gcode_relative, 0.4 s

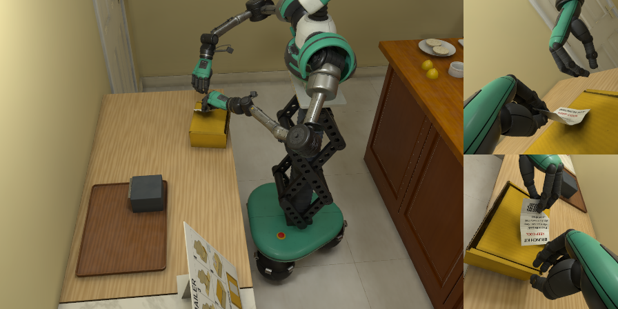R 437 -123 1012, 1 0 -100, 36 93 0, 10, tips 15 34 124, 21 59 126, 4 59 126, -12 60 121, -27 62 109. L 433 19 1017, 50 -36 -79, -63 48 -61, 0, tips 13 -46 123, 21 -51 125, 3 -51 125, -13 -47 122, -27 -49 110. Base. Camera 470 1578 2126, -7 -75 -66, -100 8 0

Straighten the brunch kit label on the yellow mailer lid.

T2 G91 G1 X-3.3 Y-4.0 Z16.3 A-4.5 B-1.0 C8.3 S0.0
T2 M100 (thumb) 1.7 0.0 -1.0
